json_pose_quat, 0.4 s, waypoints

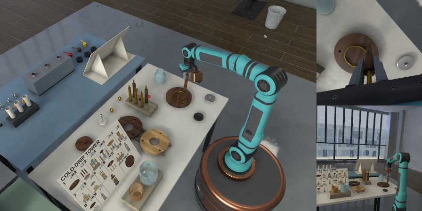R 610 -150 156, 1 0 -100, -53 -85 0, 21. Base. Camera 39 1045 1340, 37 -55 -75, -82 -58 2
{"arm": {"position": [0.610, -0.150, 0.156], "rotation": [0.001, -0.961, 0.278, -0.002], "gripper": 0.021}, "base": [0.000, 0.000, 0.000]}

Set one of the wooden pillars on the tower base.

{"arm": {"position": [0.610, -0.150, 0.146], "gripper": 0.010}}
